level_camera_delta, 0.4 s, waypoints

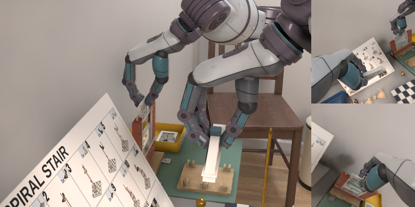R -24 390 1025, -7 100 1, -97 -7 23, 1, tips 22 47 152, 34 68 155, 9 68 154. L 97 318 671, -7 100 2, 97 7 -22, 11, tips 22 -41 153, 33 -72 155, 10 -73 155. Camera 1336, 0 37 93, 100 -1 0

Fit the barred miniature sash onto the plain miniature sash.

R500506500500500500499t501512496i499494497m499494497 L500500500500500500489t500485496i500506498m499508497
